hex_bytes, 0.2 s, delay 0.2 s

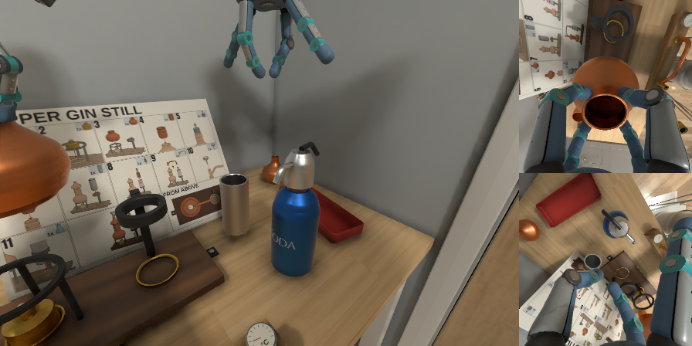R 11 -9 343, 0 100 -1, -74 0 -67, 13, tips 0 -13 123, 95 0 110, 0 13 123, -96 0 109. L -267 29 202, 1 100 0, 100 -1 4, 49, tips 0 30 123, 31 0 122, 0 -32 123, -32 0 123. Base. Head -12 24. Camera 320, 0 41 91, 100 0 0

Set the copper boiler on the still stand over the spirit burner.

8038027FF800800800E6F8008008008008008008008008008008008007FA8017FE800800800B9C8008008008008008008008008008008008007FF7FF804800800
